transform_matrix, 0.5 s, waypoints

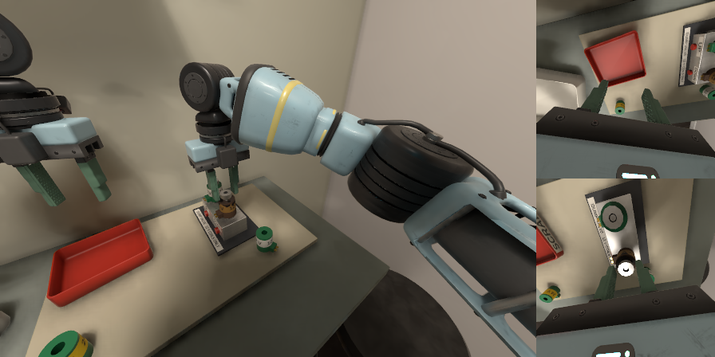R 591 17 137, 0 0 -100, 43 -90 0, 34. L 547 252 188, -1 0 -100, 0 -100 0, 60. Base. Camera 246 -17 365, 85 -16 -51, -19 -98 0
right matrix: 0.901 0.434 -0.004 0.591 0.434 -0.901 0.002 0.017 -0.003 -0.003 -1.000 0.137; gripper: 0.034
left matrix: 1.000 0.003 -0.010 0.547 0.003 -1.000 -0.001 0.252 -0.010 0.001 -1.000 0.188; gripper: 0.060
base: 0.000 0.000 0.000

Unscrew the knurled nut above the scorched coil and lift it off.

right matrix: 0.794 -0.608 -0.001 0.591 -0.608 -0.794 0.000 0.015 -0.001 0.000 -1.000 0.136
left matrix: 1.000 0.003 -0.010 0.547 0.003 -1.000 -0.001 0.251 -0.010 0.001 -1.000 0.188
